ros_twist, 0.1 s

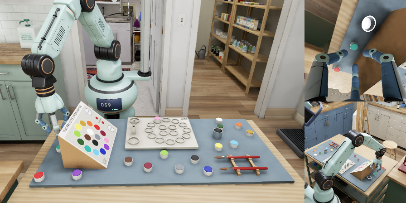R 510 -139 108, 1 7 -100, 7 99 7, 44, tips 0 -30 146, 26 15 146, -26 15 147. Base. Camera 1221 167 591, -89 7 -45, 6 100 3

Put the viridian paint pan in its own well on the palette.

twist: {linear: {x: 0.005, y: -0.001, z: -0.122}, angular: {x: -0.06, y: 0.02, z: 0.06}}
gripper: {position: 0.044}
thumb: {thumb_x: 0.000, thumb_y: 0.000, thumb_z: 0.000}
index: {index_x: 0.000, index_y: 0.000, index_z: 0.000}
middle: {middle_x: 0.000, middle_y: 0.000, middle_z: 0.000}
cmd_vel: {linear: {x: 0.000, y: 0.000}, angular: {z: 0.00}}
